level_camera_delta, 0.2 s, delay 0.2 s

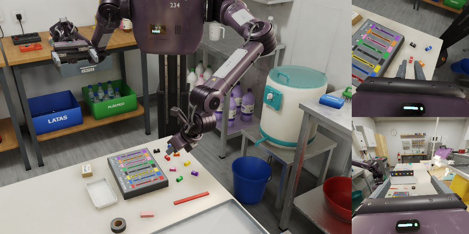R -323 393 1042, 45 7 -89, -89 -7 -46, 110. L -15 695 961, -45 79 41, 67 0 74, 20. Camera 752, 0 50 86, 100 0 0

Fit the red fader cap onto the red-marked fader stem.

R501500500500500500500 L495510504500511500500
